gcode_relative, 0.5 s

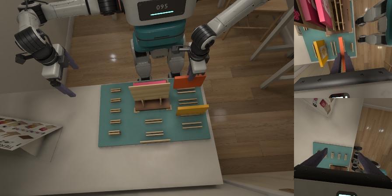R 373 -429 264, 0 0 -100, -100 6 0, 128. L 398 96 187, 0 0 -100, -100 5 0, 13. Base. Camera 760 -97 888, -38 -3 -93, 12 99 -8

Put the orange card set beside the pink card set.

T2 G91 G1 X-9.6 Y-71.3 Z82.6 A0.1 B-1.8 C0.0 S8.3
